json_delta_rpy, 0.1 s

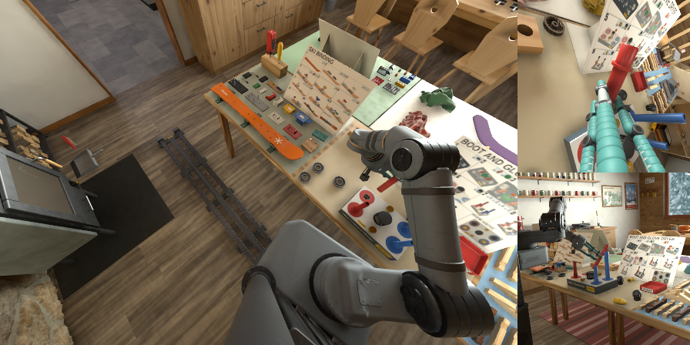R 587 -84 142, 32 -72 -61, 26 -55 79, 36. Base. Camera -10 205 827, 35 25 -90, 58 -81 0

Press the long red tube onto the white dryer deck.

{"arm": {"position": {"x": -5.4, "y": 1.5, "z": 2.7}, "rotation": {"roll": -3.5, "pitch": 4.3, "yaw": 4.0}, "grip": 0.16}}
